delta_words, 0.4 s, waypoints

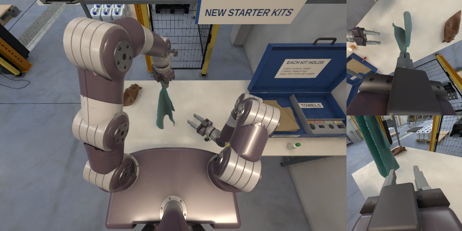R 122 793 393, -69 21 69, 71 1 71, 50. L -40 536 450, 3 100 7, -71 -3 70, 3. Base. Head 0 62. Camera 1829, 0 88 47, 100 0 0

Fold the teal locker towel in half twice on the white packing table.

R left 13 up 9 away 1 tipright 1 close 4 L right 0 tipaway 0 close 3 B500500500
